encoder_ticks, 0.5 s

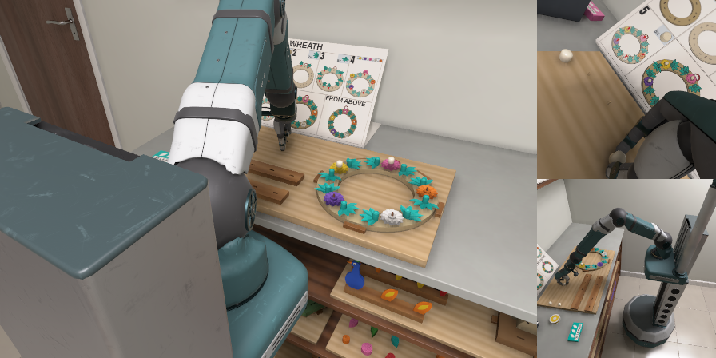R joints -22 55 85 4 0, 677 265 39, 0 0 -100, 93 37 0, 4, tips 15 32 124, 16 58 126, 6 44 67. Torso joints 642. Base. Camera -195 -259 595, 69 46 -56, 54 -84 -3
1799,2669,3012,2091,2047,4,15,32,124,16,58,126,6,44,67,642,0,0,2048

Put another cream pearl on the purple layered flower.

1815,2569,3106,2096,2048,0,15,38,122,17,52,124,6,44,64,642,0,0,2048
